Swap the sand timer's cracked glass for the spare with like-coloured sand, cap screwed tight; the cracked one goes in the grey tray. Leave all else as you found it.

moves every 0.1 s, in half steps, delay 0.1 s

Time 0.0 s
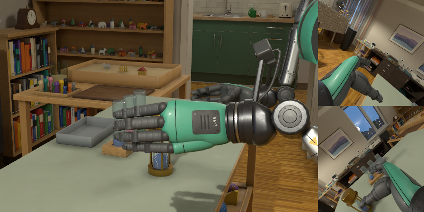C515 R532580570413519454452494588096t515488623i521606624m504606625r487607622l472604602e602496573 L494556430444529578583514554096t515512623i521394624m504394625r487393622l472396602e600593366

hold
B499498499
B498492498
B496485496
B494477494
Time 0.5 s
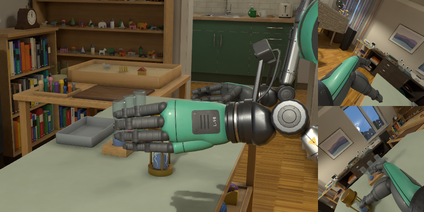C515 R533580573413519455453493588096t515488623i521606624m504606625r487607622l472604602e603496577 L495556434445529578583514553096t515512623i521394624m504394625r487393622l472396602e600593369

B492470491
B490465490
B489461488
B488457488
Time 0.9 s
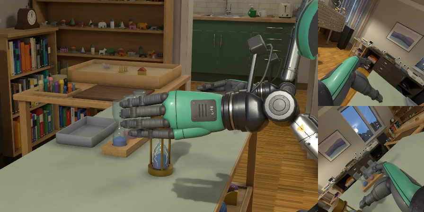C515 R539580591412519457456494589096t515488623i521606624m504606625r487607622l472604602e609496592 L496556453447529580585514551096t515512623i521394624m504394625r487393622l472396602e600593385

B487455487
B487455487
B488455487
B488457488
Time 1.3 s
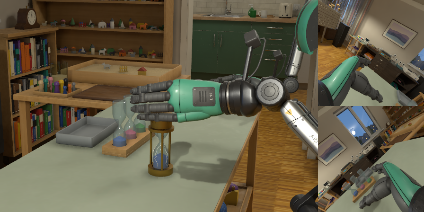C515 R547581612410519461459494591096t515488623i521606624m504606625r487607622l472604602e616496607 L499556475450529582587514548096t515512623i521394624m504394625r487393622l472396602e601593401

B489461488
B490466490
B492471492
B494477493
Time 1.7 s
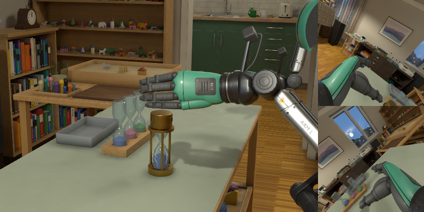C515 R555581631409519463462494592096t515488623i521606624m504606625r487607622l472604602e624496625 L503556496453529583588514545096t515512623i521394624m504394625r487393622l472396602e602593419

B496484495
B498492498
hold
hold
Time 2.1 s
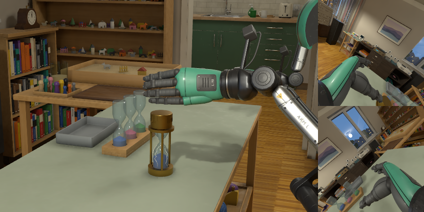C515 R557581638409519464463494593096t515488623i521606624m504606625r487607622l472604602e628496632 L504556504454530584589514544096t515512623i521394624m504394625r487393622l472396602e602593427

R499500496 L499502496e504506509
R500514500e494512501 L500514502e517534543
R501530504e486524499 L499530504e526562574
R499540504e480534496 L498542502500500498500e526574584
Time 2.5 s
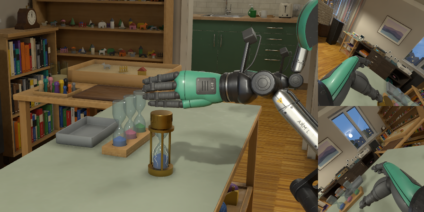C515 R557583637409519465463494593096t515488623i521606624m504606625r487607622l472604602e627497632 L504558503454529584589514544096t515512623i521394624m504394625r487393622l472396602e604596430

R498536500500500500500e480532496 L498538498e519568580
R498524498e487524495 L500522498e517548571
L502502498500500502500e513522558
R504498501 Le509504531
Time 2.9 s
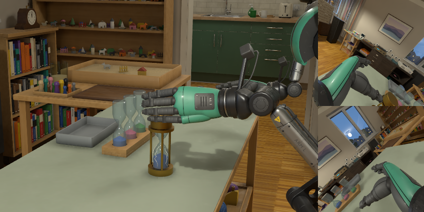C515 R557590637409520465463494593096t515488623i521606624m504606625r487607622l472604602e623504632 L504565503454529584589513544096t515512623i521394624m504394625r487393622l472396602e609610447

R504498501
hold
hold
hold
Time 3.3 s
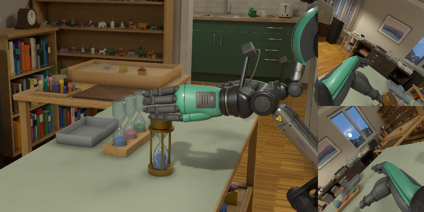C515 R557589637409519465463494593096t515488623i521606624m504606625r487607622l472604602e623504632 L504564503454529584589514544096t515512623i521394624m504394625r487393622l472396602e610611451

Lr500503501
Li501500500m501500500r500525500l501510505
Li502500500m502500500r501555484l504540505
Lr502560458l507562484
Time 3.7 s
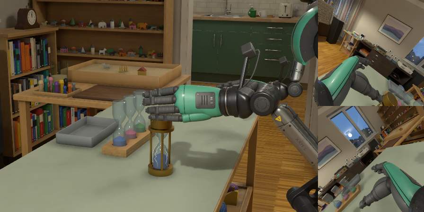C515 R557589637409519465463494593096t515488623i521606624m504606625r487607622l472604602e623504632 L504564503454529584589514544096t515512623i522395624m505394625r488420621l473409608e610611451

Li502500500r502540446l506553457
Ll503525454
Ll500503473
Ll500499491
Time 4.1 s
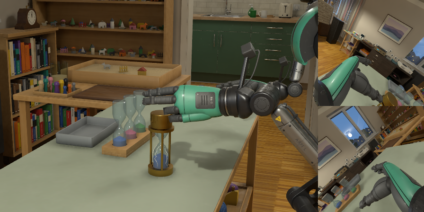C515 R557589637409519465463494593096t515488623i521606624m504606625r487607622l472604602e623504632 L504565503454529584589514544096t515512623i524395624m506394625r490460568l478461563e610611451

R497498497502496502500t500503501i500497501m500497500r500497500l500498501 L500500500500500502500t500497501i500506501m500503500r500499498l501500497
R485496486509486506500t500505502m500498500r500496500 L498500502496504507500t500491501i500512501m500509500e493498470
R469496475518472510500t500517504i500491503m500495501l500498501 L493500503493510513500t500489501i500507501m500512500
R450492458527454516500t500504501i500497501m500498500 L489500504489514520500t500494500i500505500m500510500l500500499
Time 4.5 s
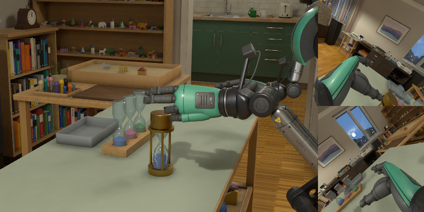C515 R555589635411518459456488589096t515492624i521603625m504604625r488603622l472602603e623505632 L504565503455529584589518541090t515506624i524404626m506400625r490460566l479461560e609610449

R435488444534440520500t500497499i500501500 L486498507484518527500t500496500i500503500
R426488436538436523500i500503499 L483500511478522532500t500495501i500503500
R423488431539436525500 L481498510476526536500t500484501i500507501m500506500r500500498l500500498
R422488427537438525500 L481500512474526535500t500496500i500501500m500502500r501500500l501500500
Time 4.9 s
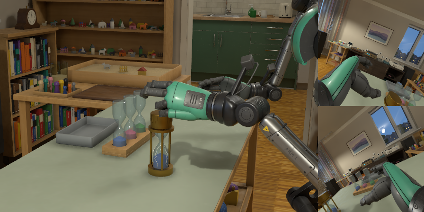C515 R542587621433521429428460556094t515492624i521600626m504602625r488603622l472602603e620512636 L501564505461532586588542524077t515499625i524407626m506407625r490459566l478461560e604607435

R423490423534440522500 L480500514472526535500t500491500i500505500m500505500r500500499l501500498
R425490422530446521500i500503499 L480498516468526532500t500507499i500497499m500497500r500500501l500500501
R428490420526454520500 L482498518466524531500r500500501l500500501
R431492415523462517500 L483498521465524529500
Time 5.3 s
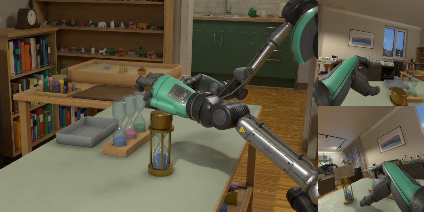C515 R525585601467532411423436506095t515491624i521599626m504602625r488603622l472602603e612526640 L496564509468545583574567492072t515496625i524409625m506409625r490460565l479461559e586589411

R434494411517472514500 L485498523461524526500i500499500
R441496407508484510500 L486498526458524521500
R450500405501496506500 L487500530457524519500e429396486
R461504401489516502500 L489500532454524514500
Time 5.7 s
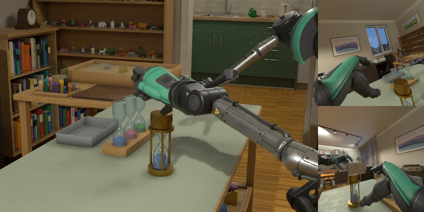C515 R514584584477537410429431490095t515491624i521599626m504602625r488603622l472602603e608537641 L493564513472561574560571464076t515498624i524408625m506407625r490460566l479461560e574572404

R471508399479534495500 L490500537455524510500
R490514410472546489500 L495498540458524505500
R501516422468554487500 L496498538461522499500
R509518432465560484500 L497498540460522495500
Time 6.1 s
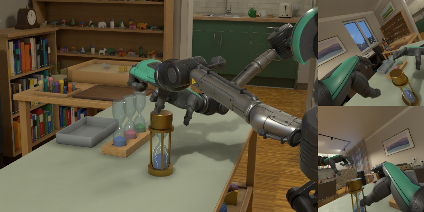C515 R508586562451521416428436526095t515491624i521600626m504602625r487603622l472602603e604550640 L491565521481583553546555431076t515498624i524408625m506407625r490460566l479461560e558557411

R514518438461566483500 L496500546459524489500
R519518445461570481500 L497500551461526483500
R520518449462572479500e486646425 L500502553462528479500
R523518452464572478500e484652396 L503502552466528476500
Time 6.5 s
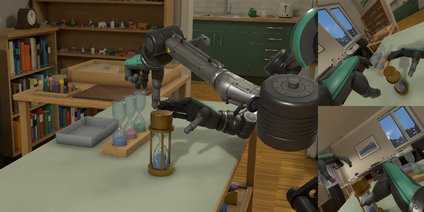C515 R510590552416510446447460575095t515491624i521600626m504602625r487603622l472602603e601576629 L491566531500596528535527410076t515498624i524408625m506407625r490460566l479461560e545548430

R525514454464570478500 L504504548471528473500
R521512460464568479500 L503506540478524472500e475464603
R519508463465566482500e501606330 L503502533483520476500e485466593
R517506469471554485500e517576342 L503502525488516481500e493476576
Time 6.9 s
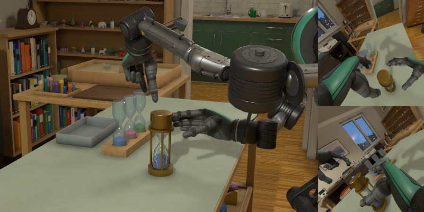C515 R514593545402517490489490599095t515491624i521600626m504602625r487603622l472602603e600603598 L492567540523597509519505402076t515498624i524408625m506407625r490460566l479461560e539541452

R513506478480540489500e526544377 L502502519493512486500
R507502489489522495500e517520426 L502500511495506493500
R503500497496508499500 L501498504498502498500
R502500500500502500500
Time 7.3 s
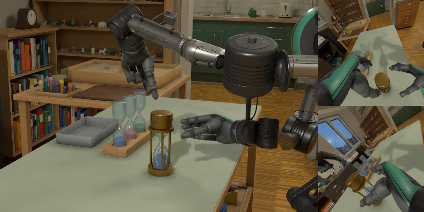C515 R516595542403522507507500600095t515491624i521600626m504602625r487603622l472602603e604609581 L493567542530595504514500401076t515498624i524408625m506407625r490460566l479461560e539539460

hold
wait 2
R500498500
R500498502
hold
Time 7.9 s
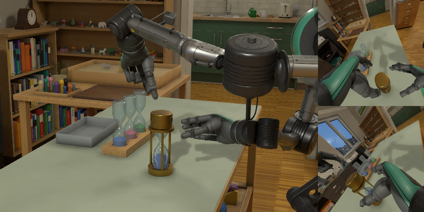C515 R516594542403522508508500600095t515491624i521600626m504602625r487603622l472602603e604610580 L493567542530595504514500401076t515498624i524408625m506407625r490460566l479461560e539539461

L500500500
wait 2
R487512501500502500500t500505500i500501499m500497500r500497500e507502487
R475524503t500507500i500500499m500495500r500495500l500499501 L500502500
R456532502500504500500i500500499m500495500r500495500 L500502500500498498500
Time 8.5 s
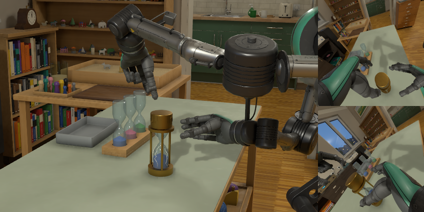C515 R515595543403522508508500600094t515492624i521599626m504602625r488602622l472602603e604610579 L493567542530595504514500401076t515498624i524408625m506407625r490460566l479461560e539539461

R439534505t500506500i500502499m500495500r500495500 L500502500
R431528507t500507500m500495500r500495500l500497501 L500502500
R433522507t500507500i500504498m500495500r500495500l500497502
R443514506t500507500i500509497m500495500r500495500 L502502500
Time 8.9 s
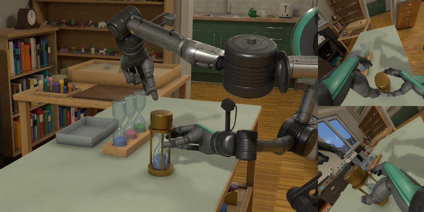C515 R501603544403522510511500599078t515502624i521595627m504594625r488595622l472599605e598609575 L493568542531595505515500401076t515498624i524408625m506407625r490460566l479461560e539539460

R456508504t500507500m500495500r500495500l500501500e471494493 L502504500500500498500
R470506504t500506500m500495500r500495500l500499500e478494499
R483504502t500505500m500495500r500495500l500498501 L500502500
R494500501t500505500m500495500r500495500 L500504500
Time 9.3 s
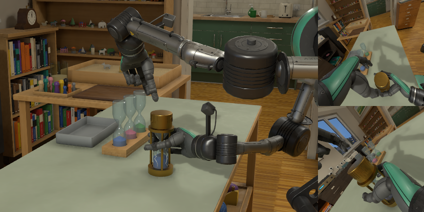C515 R492605545403522510511500599069t515510624i520599626m504588625r488588622l472598606e593608574 L493568542532595505515500401076t515498624i524408625m506407625r490460566l479461560e539539461

Rm500495500r500495500 L502504500500498498500
Rt500504500m500495500r500495500l501498501 L502504500
Rt500498500m500495500r500495500l501497501
Rm500495500r500495500l501496501 L500504500500500498500
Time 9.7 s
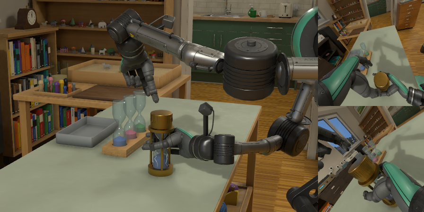C515 R492605545403522510510500599063t515513624i520599626m504583625r488583622l472596606e593608574 L493569542533594505515500401076t515498624i524408625m506407625r490460566l479461560e539540460

Rm500495500r500495500l500497501 L500504500
Rm500495500r500495500l500496502 L502504500
Rm500495500r500495500l500491502 L502504500500498498500
Rm500495500r500495500
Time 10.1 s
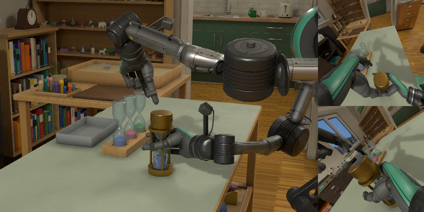C515 R492605545403522510510500599062t515511624i520600626m504576625r488576622l472591608e593608574 L494571542534594506516500401076t515498624i524408625m506407625r490460566l479461560e539541460

Rm500495500r500495500 L500502500
Rm500495500r500495500l500497500 L500504500
Rm500495500r500495500l500497500
Rm500495500r500495500 L500504500500500498500
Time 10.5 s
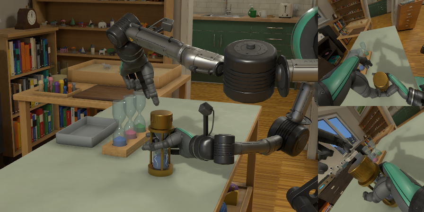C515 R492605545403522510510500599059t515511624i520600626m504570625r488570622l473582610e593608574 L493571542535594506516500401076t515498624i524408625m506407625r490460566l479461560e539541460

Rm500495500r500495500l500497500
Rm500495500r500495500l500497500 L502502500500498498500
Rm500495500r500495500 L502502500
Rm500495500r500495500l500497500
